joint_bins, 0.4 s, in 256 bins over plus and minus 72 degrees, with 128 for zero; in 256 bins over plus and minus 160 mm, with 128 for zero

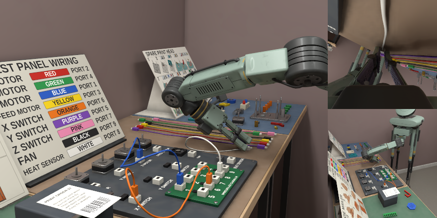R joints -18 110 114 80 -148 -112 -64, 605 -135 874, -77 19 -61, 2 -95 -31, 10. Torso joints 600. Base. Camera 1065 800 1199, -23 -95 -22, -97 23 0

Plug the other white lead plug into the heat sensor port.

123 132 121 135 132 134 125 0 128 128 128 128
